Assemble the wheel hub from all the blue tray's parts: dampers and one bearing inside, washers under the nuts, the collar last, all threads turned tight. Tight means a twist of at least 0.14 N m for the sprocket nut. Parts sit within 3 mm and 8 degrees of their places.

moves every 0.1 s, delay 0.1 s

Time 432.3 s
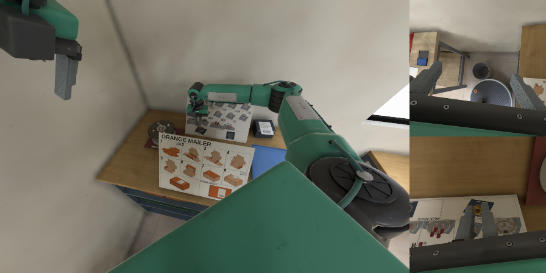C549 R485643398500600500400500503012e573573360 L435527287444580479525540588110e399472233 E470549

R434498512501482500500
R435498512501484500500
R436499511501487501500
R441503510501491501500
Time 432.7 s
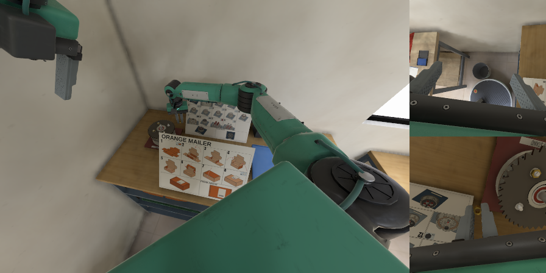C549 R454643404500600499403500476012e536574361 L436527287444580479525540588110e400472233 E470549

R451507509501495500500
R470513505501498500500
R489516501
R501511501
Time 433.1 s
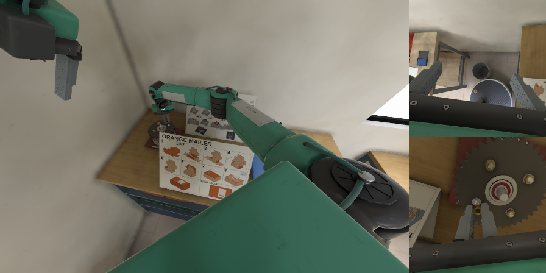C549 R440649407501600500404500471012e517577356 L436527287444580479525540588110e401472233 E470549

hold
hold
hold
R502500498
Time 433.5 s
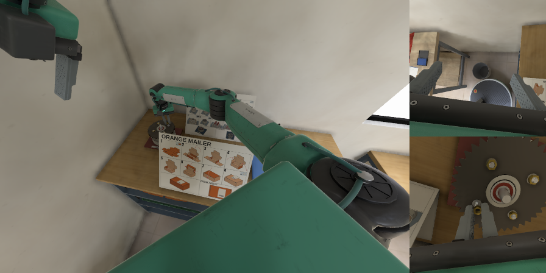C549 R440650407500600500404500471012e516578356 L436527287444580479525540588110e400472233 E470549

R503500497
R503500498
hold
hold
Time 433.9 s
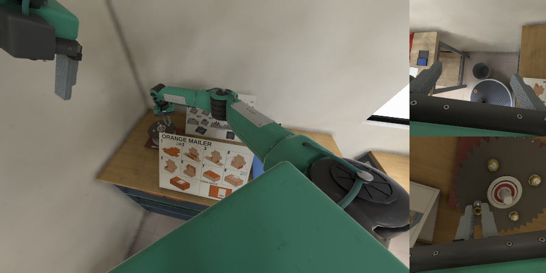C549 R440650407500600500404500471012e518578356 L436527287444580479525540588110e400472233 E470549

hold
R500499498
R500499498
R500499498
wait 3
R501500498
R501501499
R501502499
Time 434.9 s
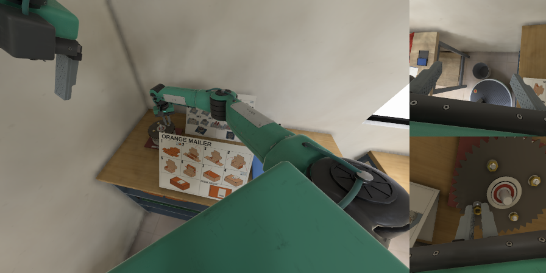C549 R440650407500600500404500471012e517578356 L436527287444580479525540588110e400472233 E470549

R501502498
R501503498
R501503498
R501502498
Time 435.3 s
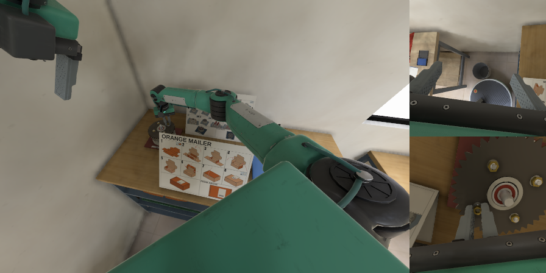C549 R440652407500600500404500471012e517579356 L436527287444580479525540588110e400472233 E470549

hold
hold
R501499498500523500504
R501499498500546500500
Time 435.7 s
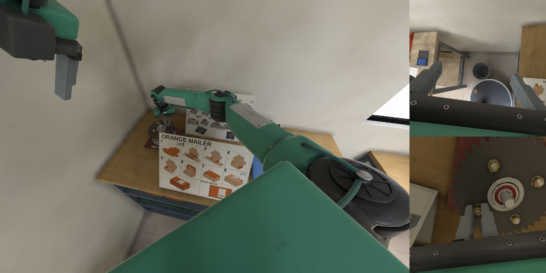C549 R440652407500600500403500475012e517579355 L436527287444580479525540588110e400472233 E470549

R501499498500557501500
R501499498500557501500
R501499498500557500500
R501499498500557500500
